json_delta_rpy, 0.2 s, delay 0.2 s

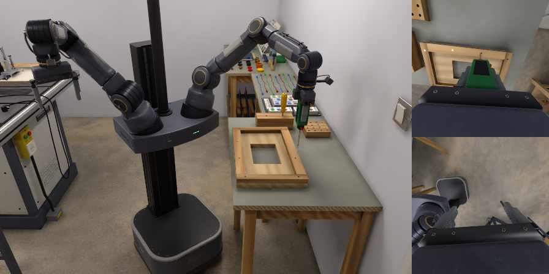R 206 -484 401, 0 0 -100, 0 -100 0, 110. L 553 335 245, 0 1 -100, 82 -57 -1, 42. Base. Camera 1305 -619 810, -73 47 -49, 56 83 -2

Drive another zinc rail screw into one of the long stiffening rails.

{"right": {"position": {"x": -0.1, "y": 0.4, "z": 0.2}}, "left": {"position": {"x": 0.3, "y": -0.1, "z": -0.4}, "grip": 0.29}}
